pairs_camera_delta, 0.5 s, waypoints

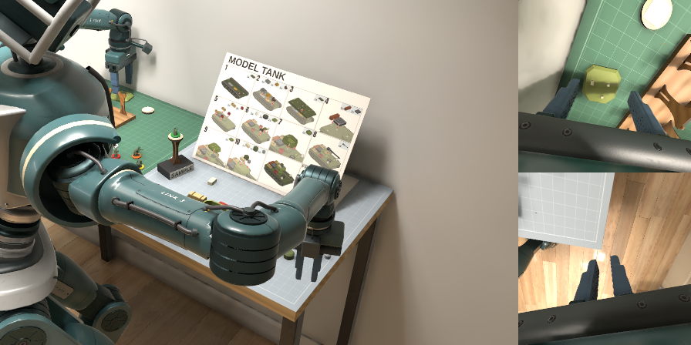R 92 195 1144, -6 83 55, 99 14 -10, 19. L -431 -277 1868, -8 83 55, -32 50 -80, 72. Base. Camera 888, 7 -83 -56

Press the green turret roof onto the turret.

R: position x=+0 y=+0 z=+0 | L: position x=+0 y=+25 z=+22 rotation rx=+0.0 ry=+0.4 rz=+0.3 | base forward=+0 left=+0 turn_left=+0.0
